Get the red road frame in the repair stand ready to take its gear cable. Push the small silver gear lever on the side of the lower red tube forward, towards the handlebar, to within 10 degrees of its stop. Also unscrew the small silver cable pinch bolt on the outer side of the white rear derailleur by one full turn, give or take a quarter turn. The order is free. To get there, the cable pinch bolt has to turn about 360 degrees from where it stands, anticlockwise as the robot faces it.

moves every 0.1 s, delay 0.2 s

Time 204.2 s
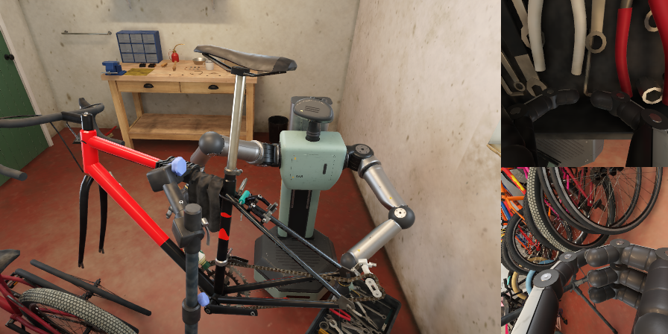C534 R404750516441563449511569572000t500500645i523511608m500511608r477511608e462647512 L611831460510599507420512441011t500516629i523397629m500487631r477397629e657713477

L500508500
L501506501
L501504501
L500503501
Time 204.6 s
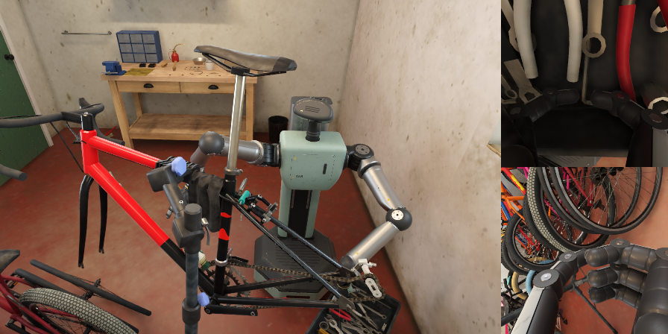C534 R404750516441563449511569572000t500500645i523511608m500511608r477511608e462647512 L611836460510599507419512442011t500516629i523397629m500486631r477397629e655716477

hold
hold
hold
hold
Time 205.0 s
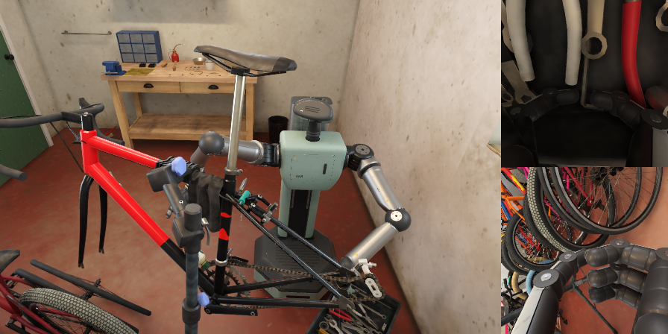C534 R404750516441563449511569572000t500500645i523511608m500511608r477511608e462647512 L611837460510599507419512442011t500516629i523397629m500486631r477397629e655717477

hold
hold
L501500500
L501501500
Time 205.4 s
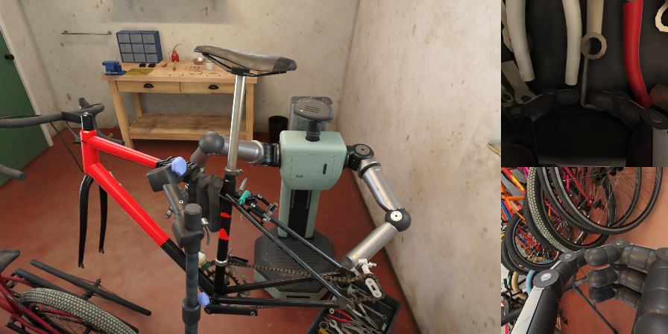C534 R404750516441563449511569572000t500500645i523511608m500511608r477511608e462647512 L611837460510599507419512442011t500516629i523397629m500486631r477397629e655717477

hold
L501502501
Lt500500501
L501501501
hold
Lt500501502
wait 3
Lt500502502
hold
hold
Lt500498501m500503500
Lt500496501m500505500
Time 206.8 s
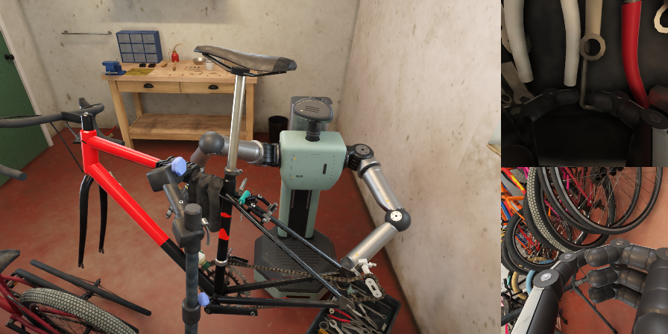C534 R404750516441563449511569572000t500500645i523511608m500511608r477511608e462647512 L611838460509599507419512442010t500515628i523397629m500486631r477397629e655717477

Lm500505500
Lt500496501m500505500
Lt500497501m500505500
Lt500497501m500504500
Lt500501500m500502499
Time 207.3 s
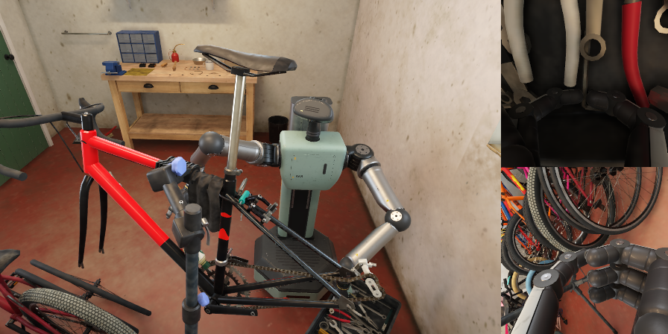C534 R404750516441563449511569572000t500500645i523511608m500511608r477511608e462647512 L611838460509599507419512442001t500511628i523397629m500492631r477397629e655717477

Lt500499499i500504503m500504497r500504503
Lt500499498i500506505m500505496r500506505
Lt500497499i500506505m500506497r500506505
L501501501i500506505m500505497r500506505
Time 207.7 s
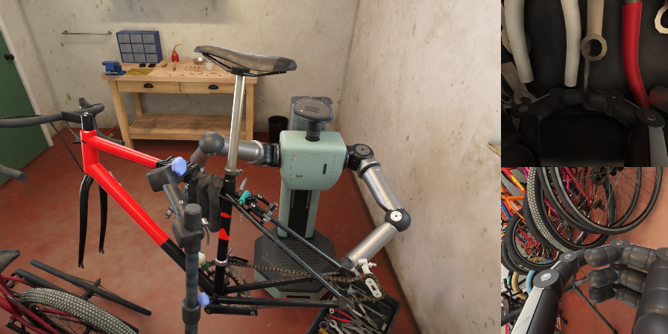C534 R404750516441563449511569572000t500500645i523511608m500511608r477511608e462647512 L611838460510599507419512442000t500510628i523399631m500493631r477400631e655717477

Li500506505r500506505
L501502501i500507505r500507505
Li500507504r500507504
L501501501
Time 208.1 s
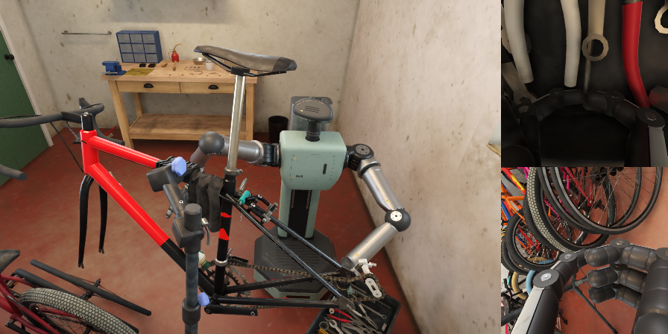C534 R404750516441563449511569572000t500500645i523511608m500511608r477511608e462647512 L611838460510599507419512442000t500510628i523406636m500493631r477407637e655717477

Li500507504r500506504
Li500507504r500506504
hold
hold
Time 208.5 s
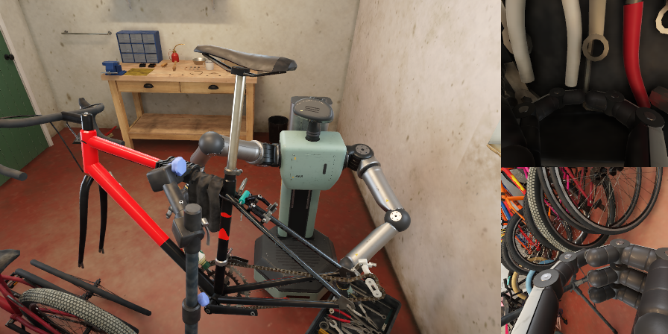C534 R404750516441563449511569572000t500500645i523511608m500511608r477511608e462647512 L611838460510599507419513442000t500510628i523410638m500493630r477411639e654717477

L500501501
hold
hold
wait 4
L500500501
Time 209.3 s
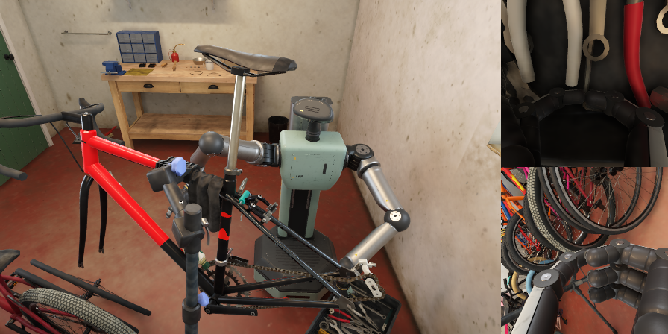C534 R404750516441563449511569572000t500500645i523511608m500511608r477511608e462647512 L611838460511599508420513442000t500510629i523411639m500493630r477412640e654717477

L500499501
L500499500
L500498500t500498498i500505503
hold
hold
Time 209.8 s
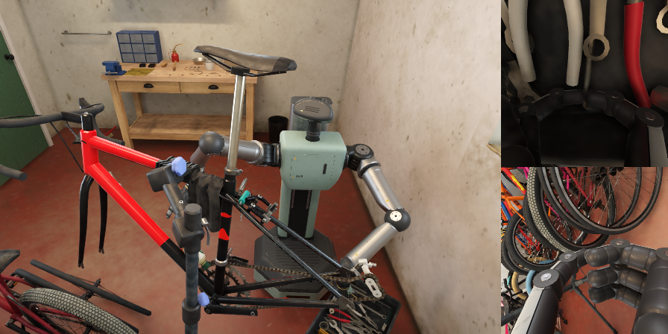C534 R404750516441563449511569572000t500500645i523511608m500511608r477511608e462647512 L611837460510599508419513442000t500510629i523413640m500493631r477413641e654717477

hold
Lt500495497i500503502m500507496
Lt500494496i500505503m500509495r500503502
L500498500502500502500i500506503r500504502
L500496500504500504500
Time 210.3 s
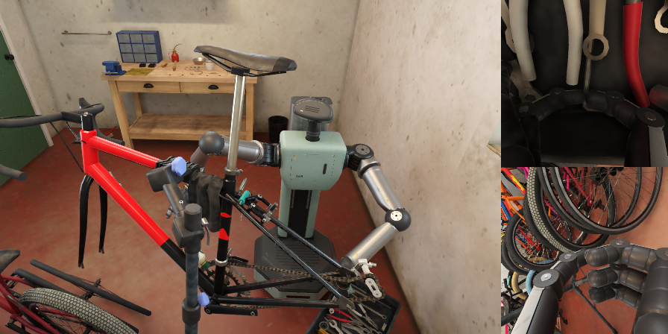C534 R404750516441563449511569572000t500500645i523511608m500511608r477511608e462647512 L611837460510599507419513442000t500510629i523415641m500494630r477414641e655716477

L500496500505500505500i500505503
L500495501507500506500i500504502r500503501
L500494502507500506500
L500494502507500506500r500503501
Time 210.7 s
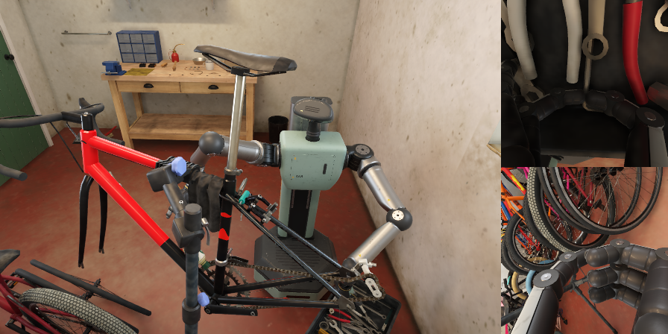C534 R404750516441563449511569572000t500500645i523511608m500511608r477511608e462647512 L611836460505599514419512443000t500510628i523419644m500494631r477418643e656716477

L500494502508500506500
L500494501508500506500
L499495502507500505500
L498495503507500505500
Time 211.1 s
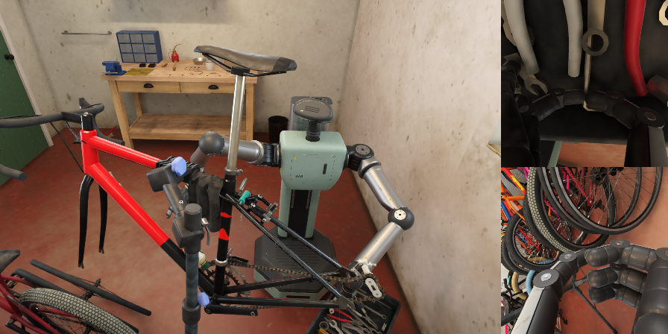C534 R404750516441563449511569572000t500500645i523511608m500511608r477511608e462647512 L611833461496597526418512444000t500510628i523421645m500494631r477422645e658716478

L498494503508500506500
L498494502508500506500
L498495503507500506500
L498495503507500506500
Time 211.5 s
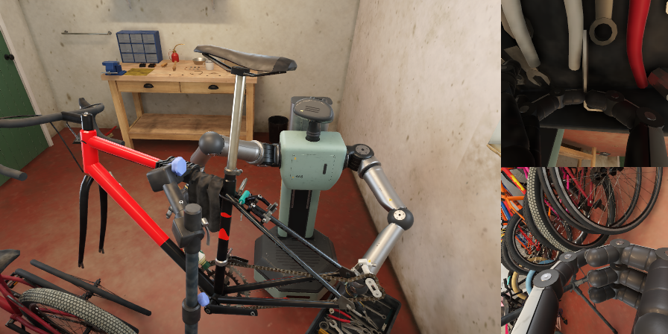C534 R404750516441563449511569572000t500500645i523511608m500511608r477511608e462647512 L610831462489592536417511445000t500510628i523421645m500494631r477422645e657716478

L498495503508501506500
L498495503508501505500
L498495504507500505500
L498495504507500505500
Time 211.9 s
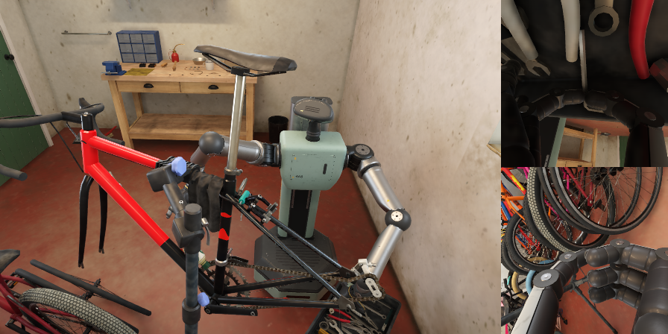C534 R404750516441563449511569572000t500500645i523511608m500511608r477511608e462647512 L609829463481587546416510447000t500510628i523421645m500493631r477422645e655717478

L497494506
L495492507
L494488509500501501500i500501500m500511493
L495485508
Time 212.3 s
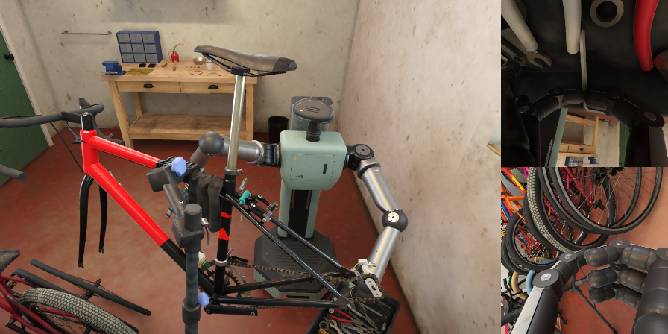C534 R404750516441563449511569572000t500500645i523511608m500511608r477511608e462647512 L608827464477581553416510447000t500510628i523421645m500493631r477422645e652718477

L496479507
L498473504
L500471502
L501472501
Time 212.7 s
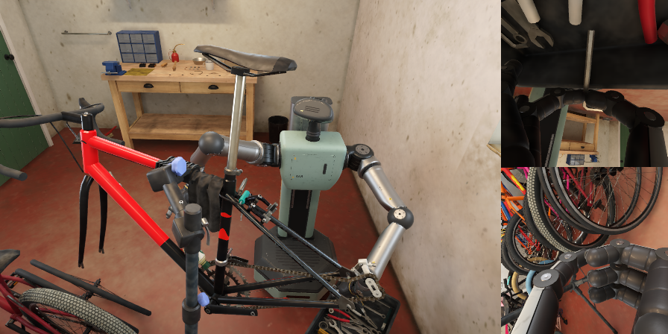C534 R404750516441563449511569572000t500500645i523511608m500511608r477511608e462647512 L606819467476582553415509448000t500510628i523423645m500494631r477422645e657714477

R501499501 L501483501501500500500
hold
hold
hold
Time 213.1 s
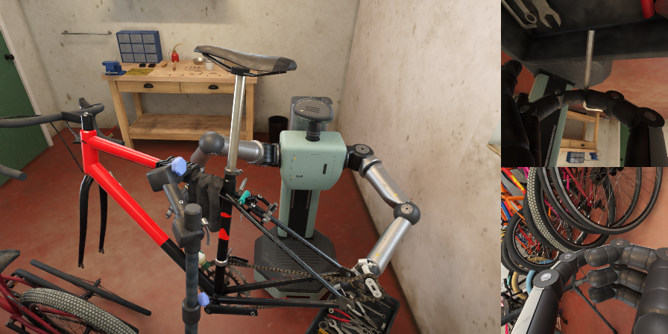C534 R404750516441563449511569572000t500500645i523511608m500511608r477511608e462647512 L606810467477581553415510448000t500510628i523423645m500494631r477422645e662708477

R501498501 L501498501
R501496501e501497498 L501496501e499497500
R501492501e501494498 L500493500e499493499
R501489501e501490499 L500490500e498490499
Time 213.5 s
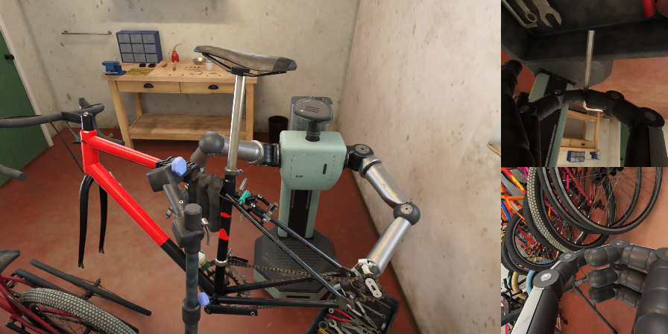C534 R404750516441563449511569572000t500500645i523511608m500511608r477511608e462647512 L606810467477581554415510448000t500510628i523423645m500494631r477422645e661708477

R501486501e501487499 L500487501e498488500
R501483501e501484498 L501483501e499484500
R501480501e501482498 L501481501e499482500
R500477501e502479498 L500477500e499479500
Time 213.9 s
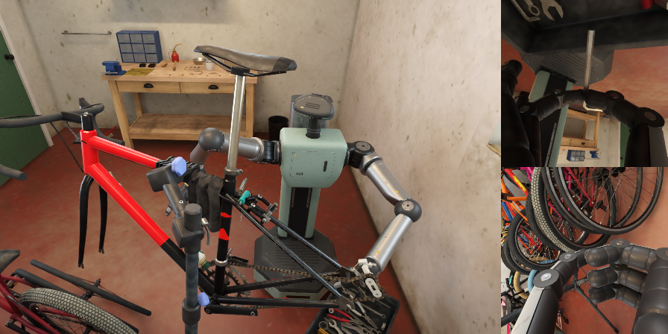C534 R404745516441562449511569572000t500500645i523511608m500511608r477511608e462643512 L606805467476581554415510448000t500510628i523423645m500494631r477422645e661704477

R500475501e504478498 L500475501e500478500
R501475501e505479497 L501475501e501478500
R501478501e503480497 L501479501e499480500
R501478501e502480498 L501479500e498480500
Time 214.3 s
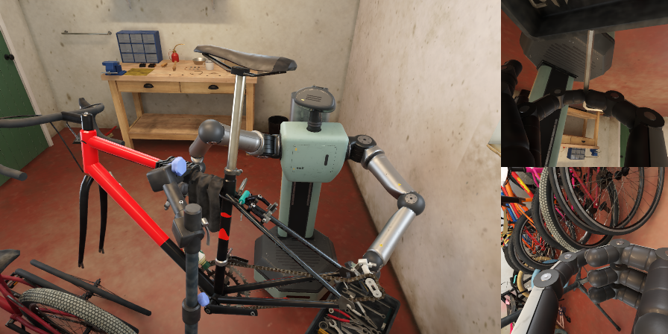C534 R404735516441563449511569572000t500500645i523511608m500511608r477511608e463634512 L606795467477581553415510448000t500510628i523423645m500494631r477422645e662695477

R501480501e500481499 L500481501e498482500
R501479501e501480498 L500479500e499480500
R501479501e501481498 L501480501e498481500
R501478501e501480498 L501479500e499480500
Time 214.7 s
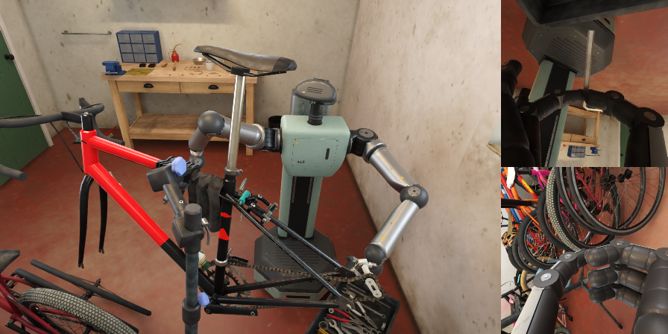C534 R404726516441563449511569572000t500500645i523511608m500511608r477511608e463625511 L606787467476581553415510448000t500510628i523423645m500494631r477422645e662686477

R501478501e502480498 L501479501e499480500
R501478501e502480498 L501478501e499479499
R501480501e501481498 L501480501e498480500
R501480501e500481499 L500481501e498481500
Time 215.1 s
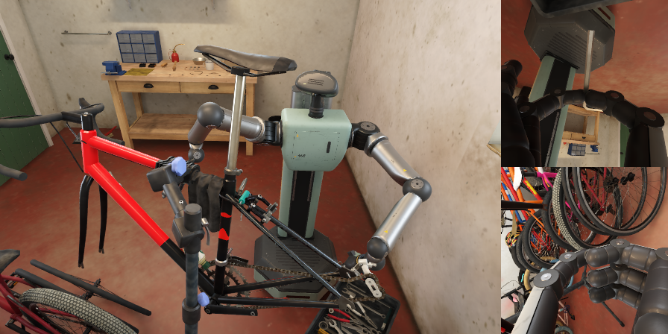C534 R404717516441563449511569572000t500500645i523511608m500511608r477511608e463616511 L606777467476581553415510448000t500510628i523423645m500494631r477422645e662678477

R501480501e501481499 L500481501e498482500
R501480501e502481498 L500480501e498481500
R501479501e502481498 L501479501e499480500
R501479501e502481498 L501480501e499481500
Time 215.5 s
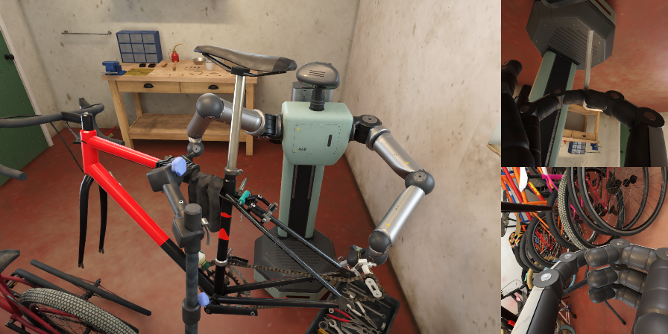C534 R404709516441563449511569572000t500500645i523511608m500511608r477511608e463608512 L606769467476581554415510448000t500510628i523423645m500494631r477422645e662669477

R501481501e501482498 L501481500e498482500
R501481501e501482498 L501481501e498482500
R501480501e501481498 L501481501e498481500
R501478501e501480498 L501480501e498480500
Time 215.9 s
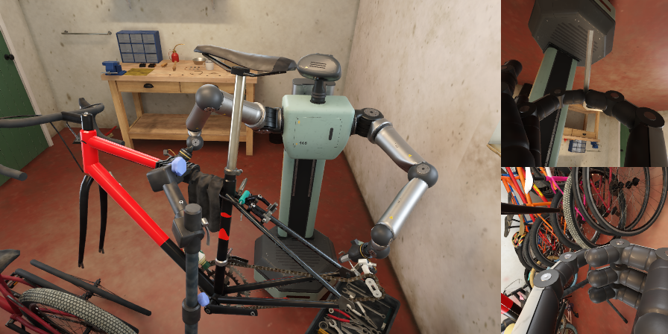C534 R404701516441563449511569572000t500500645i523511608m500511608r477511608e463599512 L606761467476581553415510448000t500510628i523423645m500494631r477422645e662661477

R501477502e502479498 L500478501e498479499
R501478502e502480498 L500478501e499480499
R501479501e502481498 L501479501e499481500
R501480501e501481498 L501480501e498482500
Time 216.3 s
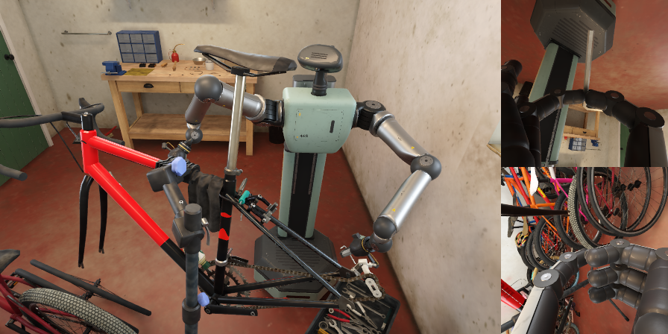C534 R404692516441563449511569572000t500500645i523511608m500511608r477511608e463591512 L606752467476581553415510448000t500510628i523423645m500494631r477422645e662652477

R501480501e501481498 L501480500e497481499
R502480501e501481498 L501481501e498481499
R502479501e502481498 L501480501e498480500
R501479501e501481498 L501480501e498481500
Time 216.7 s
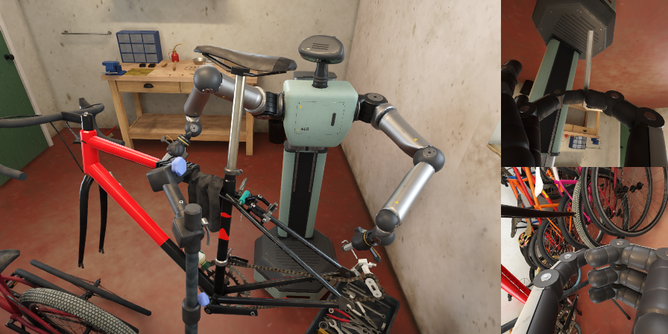C534 R404683516441563449511569572000t500500645i523511608m500511608r477511608e463582512 L606743467477581554415510448000t500510628i523423645m500494631r477422645e662643477

R501479502e501480498 L501480501e498480499
R501479502e502480498 L500479501e498480499
R501479501e502481498 L500479501e498481499
R501479501e502481498 L501480501e498481500
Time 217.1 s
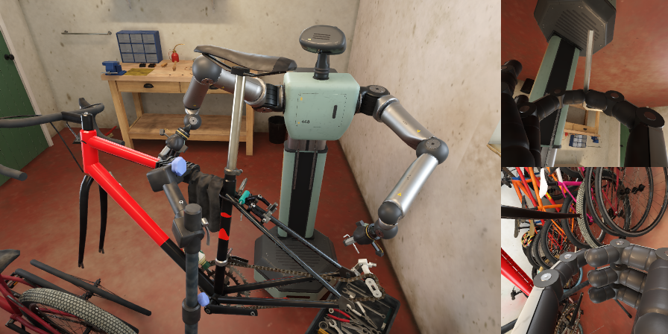C534 R404675516441563449511569572000t500500645i523511608m500511608r477511608e463573512 L606735467476581554415510448000t500510628i523423645m500494631r477422645e662635477

R501480501e501482498 L501481501e498482500
R501480501e501481498 L501480501e498481500
R501479501e502480498 L501479501e498480499
R501478502e502480498 L501479501e498480499
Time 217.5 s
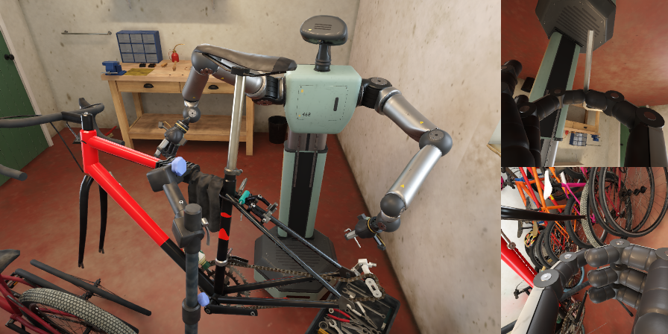C534 R404666516441563449511569572000t500500645i523511608m500511608r477511608e463565512 L606726467476581553415510448000t500510628i523423645m500494631r477422645e662626477

R502479502e502481498 L501480501e498481499
R502481501e501482497 L501481501e498482500
R501481501e500482498 L501482501e497482500
R501483501e498482499 L501483501e496482499
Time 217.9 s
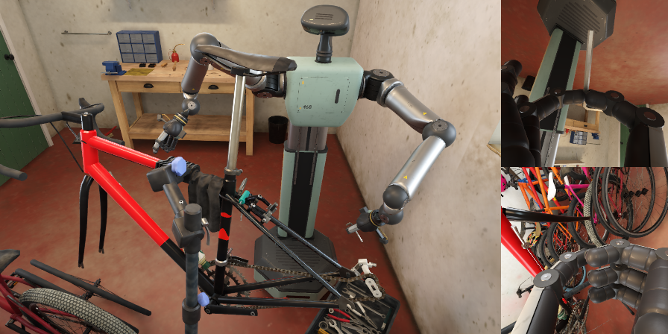C534 R404658516441563449511569572000t500500645i523511608m500511608r477511608e463556512 L606718467476581553415510448000t500510628i523423645m500494631r477422645e662618477

R501486502e498485499 L501486501e496485499
R501489502e500490498 L500489501e497489499
R501493501e502494497 L500493502e498494499
R501495501 L501496501
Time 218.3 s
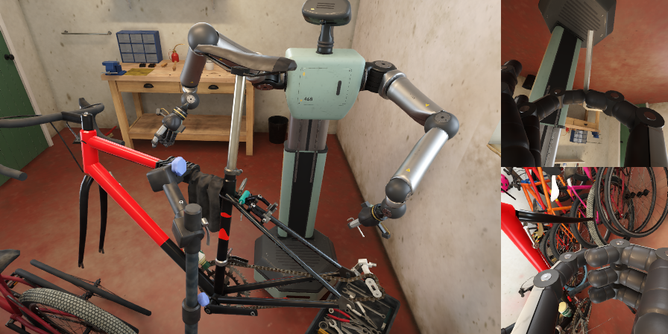C534 R404651516441563449511569572000t500500645i523511608m500511608r477511608e462549512 L606711467476581554415510448000t500510628i523423645m500494631r477422645e661610477

hold
hold
hold
R501497502 L501497501
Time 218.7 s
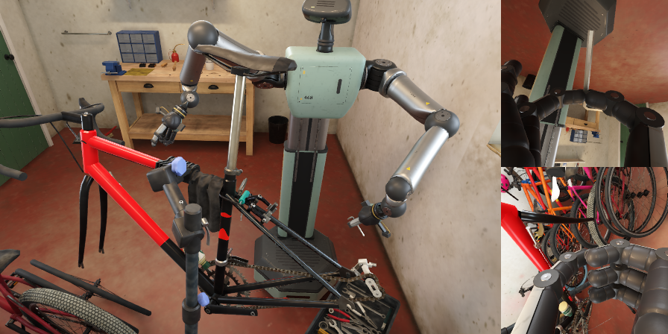C534 R404650516441563449511569572000t500500645i523511608m500511608r477511608e462547512 L606710467477581554415510448000t500510628i523423645m500494631r477422645e661608477

R502491501e502493498 L501491501e499493500
R502483501e502484497 L501483501e499484500
R501477502e503479497 L501478502e498479499
R501476502e504479497 L501477502e499478499
R501479502e503481497 L501480501e498481499
